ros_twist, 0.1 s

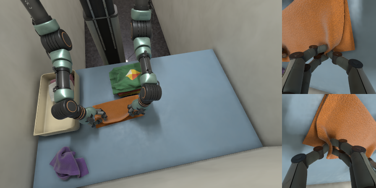R 525 -83 36, 4 37 -93, -64 72 26, 0, tips 0 -7 142, 12 9 145, -12 10 145. L 525 98 37, 5 -34 -94, 31 90 -31, 0, tips 0 3 144, 12 -12 144, -12 -7 148. Base. Camera 727 95 760, -39 8 -92, 19 98 0

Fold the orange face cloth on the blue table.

right_twist: {linear: {x: 0.010, y: -0.001, z: -0.003}, angular: {x: 0.00, y: 0.00, z: 0.00}}
right_gripper: {position: 0.000}
right_thumb: {thumb_x: 0.000, thumb_y: 0.000, thumb_z: 0.000}
right_index: {index_x: 0.000, index_y: 0.000, index_z: 0.000}
right_middle: {middle_x: 0.000, middle_y: 0.000, middle_z: 0.000}
left_twist: {linear: {x: 0.001, y: 0.002, z: -0.004}, angular: {x: 0.00, y: 0.00, z: 0.00}}
left_gripper: {position: 0.000}
left_thumb: {thumb_x: 0.000, thumb_y: 0.000, thumb_z: 0.000}
left_index: {index_x: 0.000, index_y: 0.000, index_z: 0.000}
left_middle: {middle_x: 0.000, middle_y: 0.000, middle_z: 0.000}
cmd_vel: {linear: {x: 0.000, y: 0.000}, angular: {z: 0.00}}
